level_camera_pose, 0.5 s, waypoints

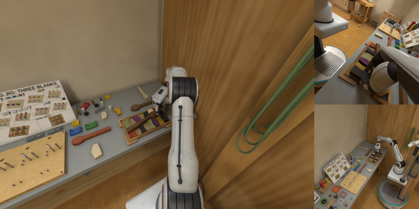R 42 628 616, 12 98 -17, -82 0 -57, 14, tips 22 43 176, 22 93 177, 9 64 89, -14 60 80, -31 59 72. Base. Camera 672, 0 66 75, 100 0 0
R511657404512598483418500443014t500500500i500500500m500500500r500500500l500500500 B500500500

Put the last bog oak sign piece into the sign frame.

R509658403512598483418500443000t501510497i501491498m500499500l501499502 B501500500
